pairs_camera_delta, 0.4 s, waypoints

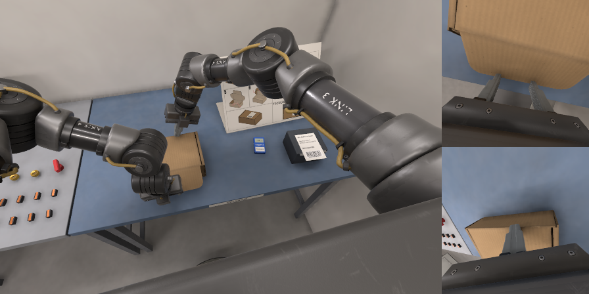R -162 -53 779, -33 60 73, 91 1 41, 0. L -171 152 682, -5 38 92, 97 -20 13, 60. Base. Head -14 55. Camera 1528, 0 -57 -82

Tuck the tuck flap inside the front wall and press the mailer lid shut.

R: position x=+1 y=+2 z=+3 rotation rx=-0.1 ry=+0.2 rz=-0.1 | L: position x=-4 y=-4 z=+17 rotation rx=-0.4 ry=+0.0 rz=+0.1 | base forward=+0 left=+0 turn_left=+0.0
